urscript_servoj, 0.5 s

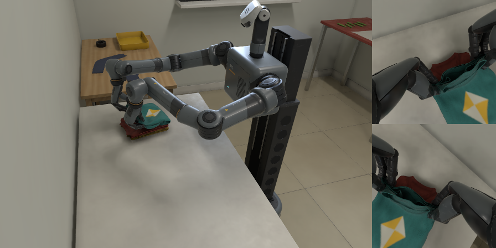R joints 57 44 -37 78 75 -100 30, 614 -204 876, -61 9 -79, 79 17 -59, 3, tips 16 32 125, 24 50 125, 6 51 125, -13 47 121. L joints 71 26 -58 82 74 -88 84, 585 -71 877, -51 -34 -79, -80 -16 58, 2, tips 15 -31 125, 24 -49 124, 6 -51 125, -13 -47 121. Torso joints 556. Base. Camera 739 1066 1671, -26 -77 -58, -95 31 2
servoj([0.9889, 0.7680, -0.6464, 1.3596, 1.3047, -1.7413, 0.5305]) # right
rq_move(248) # right
set_thumb([0.016, 0.032, 0.125]) # right
set_index([0.024, 0.050, 0.125]) # right
set_middle([0.006, 0.051, 0.125]) # right
set_ring([-0.013, 0.047, 0.121]) # right
servoj([1.2459, 0.4537, -1.0109, 1.4309, 1.2911, -1.5405, 1.4701]) # left
rq_move(249) # left
set_thumb([0.015, -0.031, 0.125]) # left
set_index([0.024, -0.049, 0.124]) # left
set_middle([0.006, -0.051, 0.125]) # left
set_ring([-0.013, -0.047, 0.121]) # left
set_torso([0.556])
set_base([0.000, 0.000, 0.0000])

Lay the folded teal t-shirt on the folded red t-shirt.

servoj([1.0178, 0.7318, -0.6705, 1.2799, 1.3007, -1.7456, 0.5063]) # right
rq_move(255) # right
set_thumb([0.019, 0.053, 0.118]) # right
set_index([0.023, 0.039, 0.120]) # right
set_middle([0.006, 0.045, 0.122]) # right
set_ring([-0.012, 0.047, 0.121]) # right
servoj([1.2452, 0.4338, -1.0106, 1.3723, 1.3065, -1.5325, 1.4345]) # left
rq_move(255) # left
set_thumb([0.019, -0.054, 0.118]) # left
set_index([0.023, -0.039, 0.120]) # left
set_middle([0.006, -0.046, 0.122]) # left
set_ring([-0.012, -0.047, 0.121]) # left
set_base([0.000, 0.000, 0.0005])
